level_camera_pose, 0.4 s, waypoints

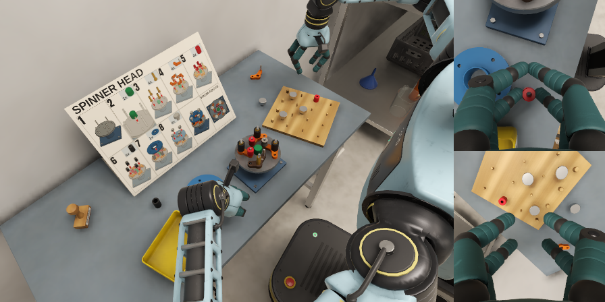R 212 563 692, 0 100 0, -99 0 -13, 32, tips 19 -24 131, 19 24 131, -19 24 131, -19 -23 131. L -15 660 307, 25 87 43, 87 0 -49, 0, tips 18 5 131, 19 -8 131, -19 -15 131, -19 14 131. Base. Camera 739, -4 82 56, 100 5 0
R553641423500600500401500487032t500500500i500500500m500500500r500500500 L496665327525587543587500451000t500500500i500500500m500500500r500500500 B500500500

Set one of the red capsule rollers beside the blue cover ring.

Rt500500501 L496668325526587542585500448000t500498499i500504498m500506498r500494498
